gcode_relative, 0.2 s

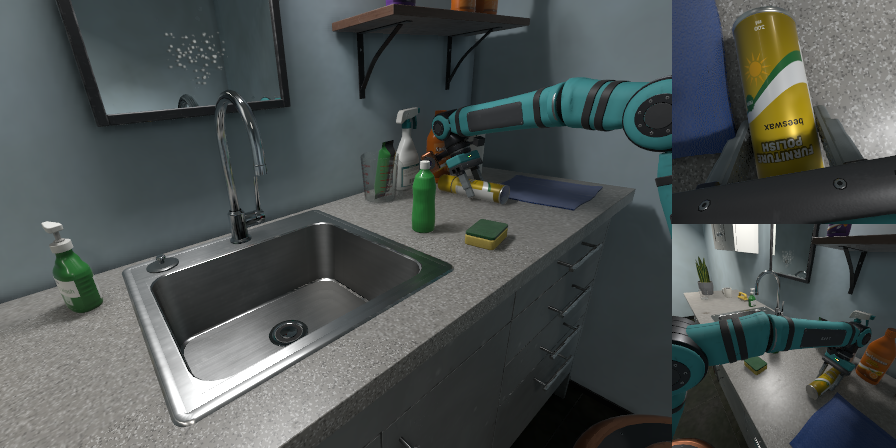R 722 -174 193, -50 0 -87, -1 100 1, 57. Camera 175 766 523, 75 -54 -38, -61 -79 -7

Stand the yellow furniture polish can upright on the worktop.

G91 G1 X-7.0 Y1.6 Z17.0 A-0.5 B-3.9 C-0.5 S46.8
